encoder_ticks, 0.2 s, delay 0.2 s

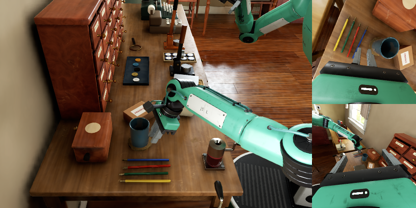R joints 36 31 -17 132 -101 66 -28, 493 -68 456, 34 91 -23, 89 -24 37, 110. L joints 57 55 -73 100 50 -71 -101, 640 354 108, 38 10 -92, 50 -86 11, 19. Torso joints 681. Camera 507 956 723, 16 -78 -61, -97 -22 2
2463,2401,1855,3555,893,2798,1729,110,2699,2678,1219,3185,2615,1235,899,19,681

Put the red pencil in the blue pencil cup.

2463,2401,1855,3555,893,2798,1729,110,2622,2734,1172,3268,2351,1320,963,19,681
